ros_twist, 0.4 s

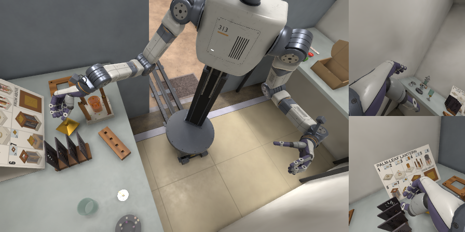R 603 -502 227, 77 6 -64, 7 -100 -1, 17, tips 15 31 124, 21 63 125, 4 63 125, -13 63 121, -28 65 110. L 384 360 256, 43 -88 -19, -85 -34 -40, 96, tips 15 12 123, 21 -106 124, 4 -106 125, -13 -107 122, -28 -104 102. Base. Camera 783 -21 855, -52 -10 -85, -38 92 12

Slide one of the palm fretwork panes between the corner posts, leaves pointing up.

right_twist: {linear: {x: 0.111, y: -0.007, z: -0.008}, angular: {x: -0.02, y: -0.09, z: 0.73}}
right_gripper: {position: 0.017}
right_thumb: {thumb_x: 0.000, thumb_y: 0.000, thumb_z: 0.000}
right_index: {index_x: 0.000, index_y: 0.000, index_z: 0.000}
right_middle: {middle_x: 0.000, middle_y: 0.000, middle_z: 0.000}
right_ring: {ring_x: 0.000, ring_y: 0.000, ring_z: 0.000}
right_little: {little_x: 0.000, little_y: 0.000, little_z: 0.000}
left_twist: {linear: {x: 0.000, y: 0.000, z: 0.000}, angular: {x: 0.00, y: 0.00, z: 0.00}}
left_gripper: {position: 0.096}
left_thumb: {thumb_x: 0.000, thumb_y: 0.000, thumb_z: 0.000}
left_index: {index_x: 0.000, index_y: 0.000, index_z: 0.000}
left_middle: {middle_x: 0.000, middle_y: 0.000, middle_z: 0.000}
left_ring: {ring_x: 0.000, ring_y: 0.000, ring_z: 0.000}
left_little: {little_x: 0.000, little_y: 0.000, little_z: 0.000}
cmd_vel: {linear: {x: 0.000, y: 0.000}, angular: {z: 0.000}}
